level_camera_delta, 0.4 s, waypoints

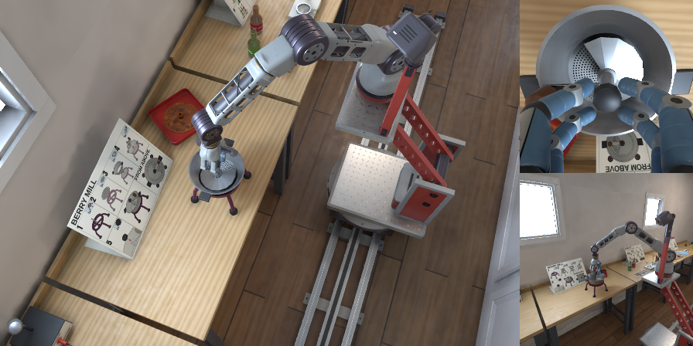R -191 1487 739, -1 100 -1, -34 -1 -94, 25, tips 19 -20 147, 18 21 146, -18 21 147, -18 -21 147. Base. Camera 1703, -2 91 42, 100 2 0

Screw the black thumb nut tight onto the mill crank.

R500500500501395501501i500501500m500500500r500500500 B500500500
